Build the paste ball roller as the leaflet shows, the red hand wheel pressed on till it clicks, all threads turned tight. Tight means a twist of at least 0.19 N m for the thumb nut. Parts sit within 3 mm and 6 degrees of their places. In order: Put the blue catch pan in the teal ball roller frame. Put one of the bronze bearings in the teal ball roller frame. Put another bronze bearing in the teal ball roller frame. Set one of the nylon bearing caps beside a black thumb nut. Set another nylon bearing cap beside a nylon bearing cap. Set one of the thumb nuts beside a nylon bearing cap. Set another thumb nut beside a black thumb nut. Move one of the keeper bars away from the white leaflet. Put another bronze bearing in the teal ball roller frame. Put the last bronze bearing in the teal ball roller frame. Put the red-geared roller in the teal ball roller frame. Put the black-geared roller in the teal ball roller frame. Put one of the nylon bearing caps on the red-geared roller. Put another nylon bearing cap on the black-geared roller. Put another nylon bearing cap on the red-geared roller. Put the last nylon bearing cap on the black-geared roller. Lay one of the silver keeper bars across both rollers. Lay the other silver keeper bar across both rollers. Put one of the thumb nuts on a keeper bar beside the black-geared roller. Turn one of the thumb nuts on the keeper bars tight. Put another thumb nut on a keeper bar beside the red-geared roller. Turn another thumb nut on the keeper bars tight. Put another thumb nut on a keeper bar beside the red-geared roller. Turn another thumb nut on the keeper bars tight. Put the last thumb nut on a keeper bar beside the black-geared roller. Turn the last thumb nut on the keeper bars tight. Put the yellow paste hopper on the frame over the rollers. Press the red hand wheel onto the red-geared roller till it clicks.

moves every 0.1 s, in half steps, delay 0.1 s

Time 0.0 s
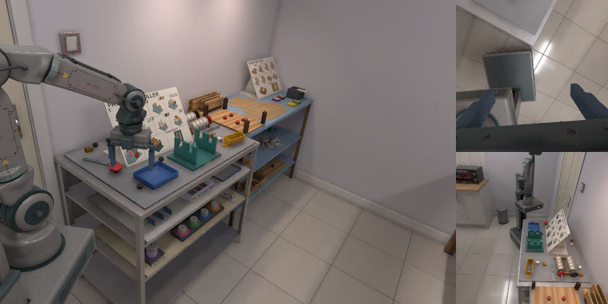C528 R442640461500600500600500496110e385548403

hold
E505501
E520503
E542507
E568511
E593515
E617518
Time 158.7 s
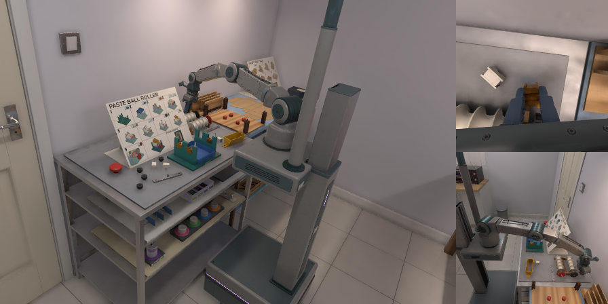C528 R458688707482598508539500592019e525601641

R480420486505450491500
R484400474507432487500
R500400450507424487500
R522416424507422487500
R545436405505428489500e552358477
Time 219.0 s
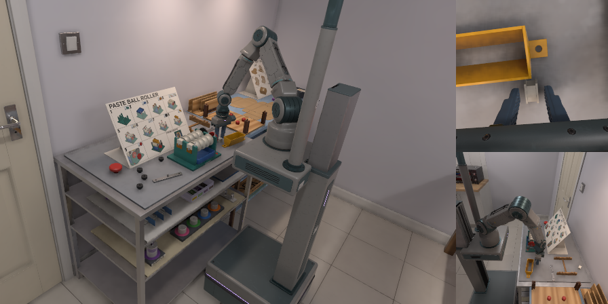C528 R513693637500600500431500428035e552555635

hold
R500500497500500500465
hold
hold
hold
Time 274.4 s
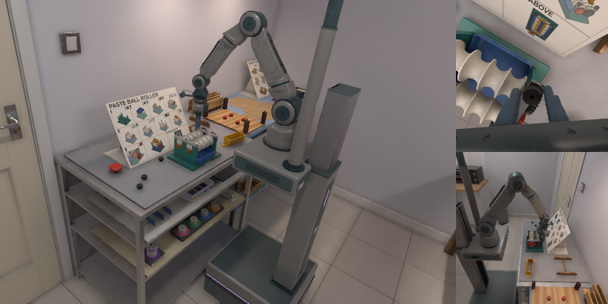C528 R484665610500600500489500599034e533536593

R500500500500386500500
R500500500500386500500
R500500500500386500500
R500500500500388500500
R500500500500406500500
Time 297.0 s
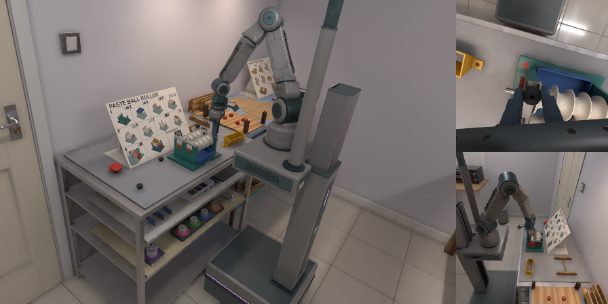C528 R507665594500600500464500407025e552532607

R500500500501622499500
R500500500500622500500
R500500500500622500500
R500500500500622500500
R500500500500622500500
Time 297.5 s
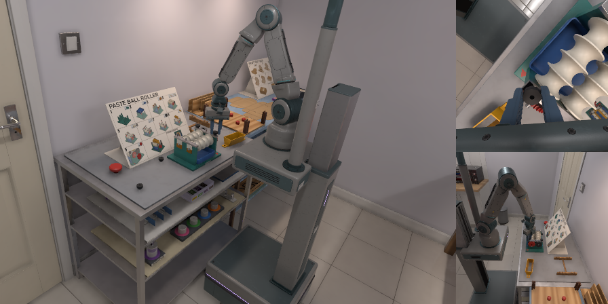C528 R507665593500600500401500490025e548529596

R500500500500622500500
R501500501500620500500
R501500501500620500500
R501500501500622500500
R501500501500622500500
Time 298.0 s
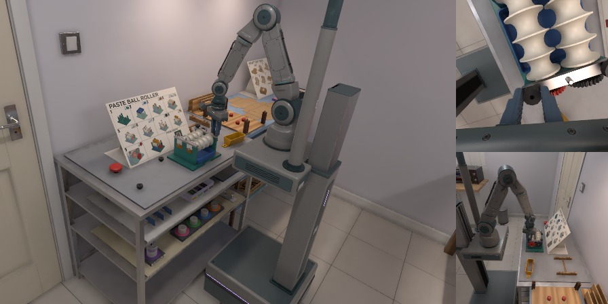C528 R507665594500600500445500583025e545528588

R501500501500622500500
R501500501500622500500
R501500499500620500500
R501500499500620500500
R501500499500622500500
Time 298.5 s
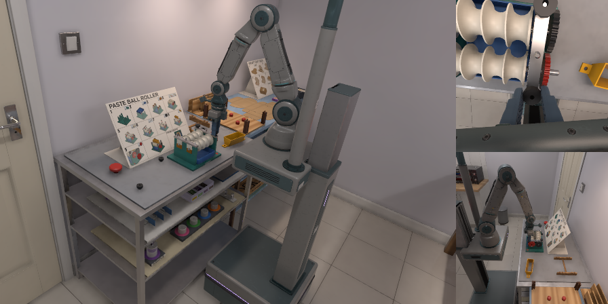C528 R507665594500600500548500588025e542527580

R501500499500622500500
R501500499500620500500
R500500500500620500500
R500500500500622500500
R500500500500622500500
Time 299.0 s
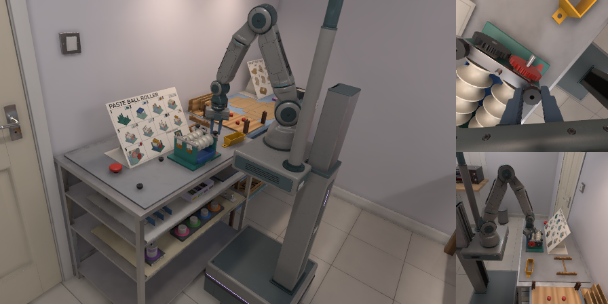C528 R507665594500600500600500498025e539528573

R500500500500622500500
R500500500500622500500
R500500500500620500500
R500500500500620500500
R500500500500622500500
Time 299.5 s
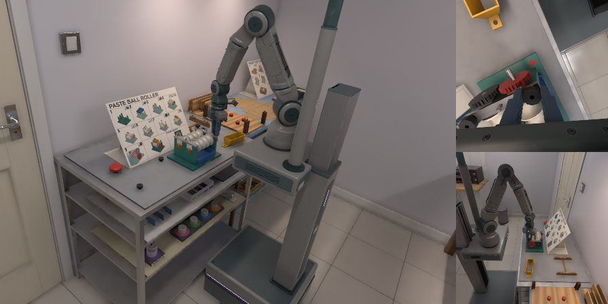C528 R507665594500600500544500410025e536529564

R500500500500622500500
R500500500500622500500
R500500500500620500500
R500500500500618500500
R500500500500600500500e479522450
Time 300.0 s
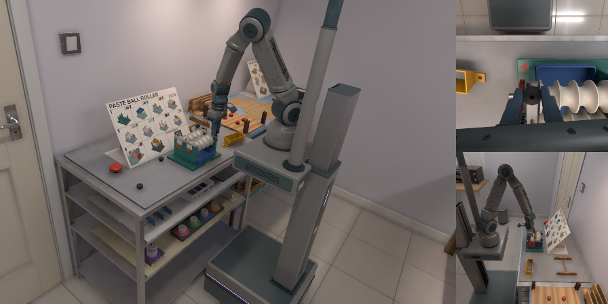C528 R507665594500600500441500419025e532532554

R500500500500576500500e476530441
R500500500500542500500
hold
hold
R499500501500498500510
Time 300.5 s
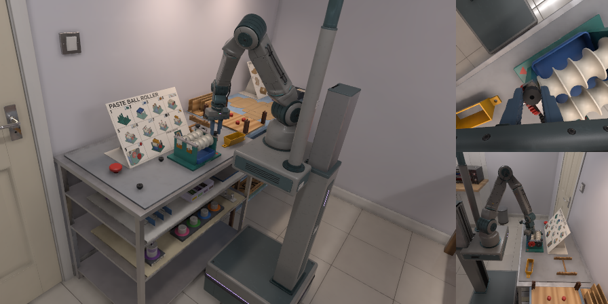C528 R507665594500600500411500454025e527537544

R499500501500500500509
hold
hold
R503500500500490500500
R503500500500450500500
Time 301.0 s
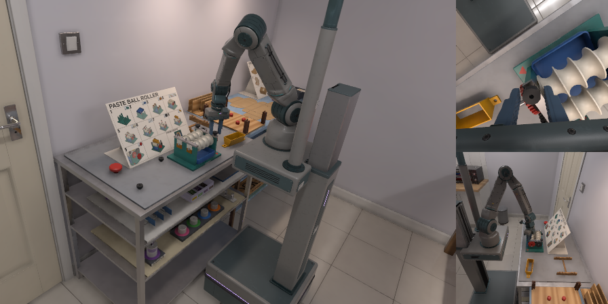C528 R507665594500600500411500454034e527537544

R501500501500406500500
R500500500500384500500
R500500500500378500500
R500498500500378500500
R500498500500378500500
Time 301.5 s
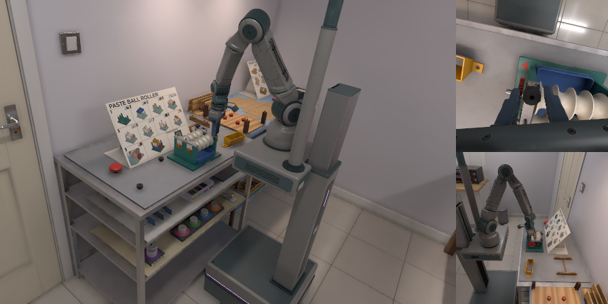C528 R507665594501600500479500402034e531533553

R500500500500378500500
R500500500500378500500
R500500500499378501500
R500500500499378501500
R500500500500378500500
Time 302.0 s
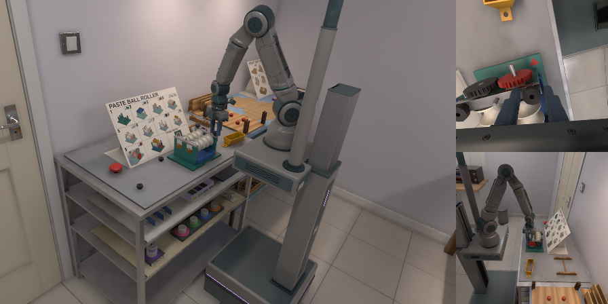C528 R507665594500600500577500437034e536529564

R500500500500378500500
R500500500500378500500
R501498501500378500500
R500498500500378500500
R500500500500378500500
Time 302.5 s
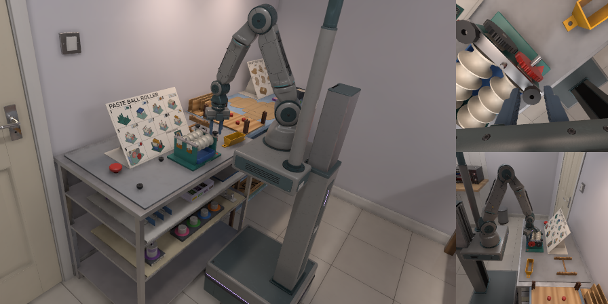C528 R507665594500600500592500540034e539528572

R500500500500378500500
R500500500500378500500
R500500500500378500500
R500500500500378500500
R500500500500378500500
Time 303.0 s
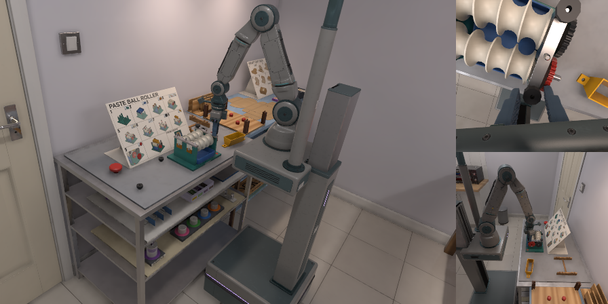C528 R507665594500600500506500600034e542527580

R501500499500382500500
R500500500500400500500
R501500501500426500500
R500500500500458500500
R500500500500492500466
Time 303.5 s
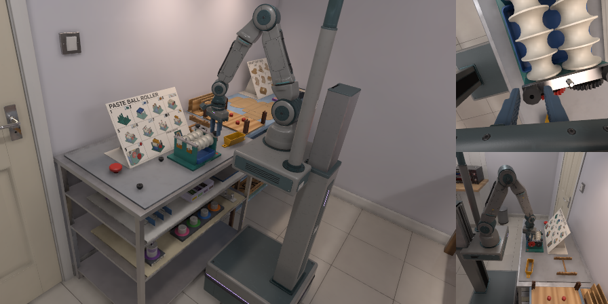C528 R507665594500600500428500569034e545528587

R500500500500544500500
R500500500500590500500
R500500500500612500500
R500500500500616500500
R500500500500618500500
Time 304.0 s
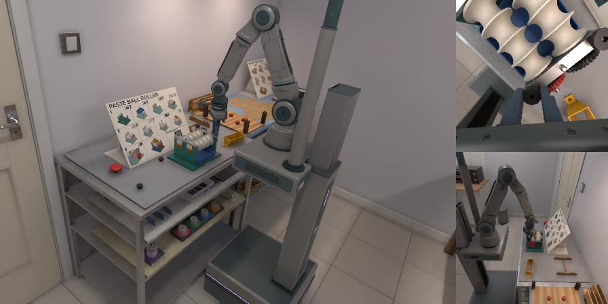C528 R507665594500600500479500598024e544527584

R500500500500618500500
R500500500500616500500e485500466
R500500500500616500500
R500500500500616500500
R500500500500616500500
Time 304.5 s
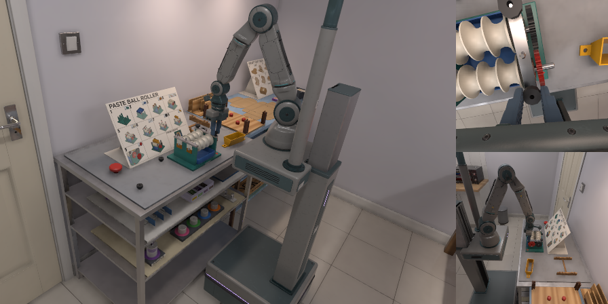C528 R507665594500600500574500567024e540527576

R500500500500616500500
R500500500500616500500
R500500500500616500500
R500500500500616500500
R500500500500616500500
